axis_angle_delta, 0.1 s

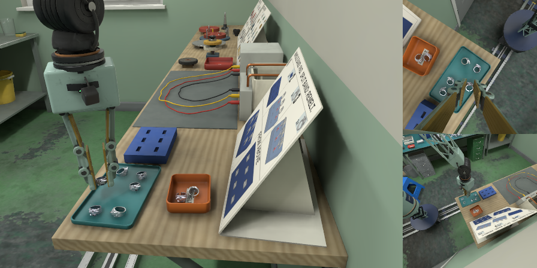R 741 -315 910, 0 0 -100, -41 91 0, 24. Base. Camera 172 -602 1295, 89 11 -44, 11 -99 -2

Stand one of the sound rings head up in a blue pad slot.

position: 0.3 0.0 0.7; rotation: -0.13 0.02 0.99 14.8; gripper: 2.0
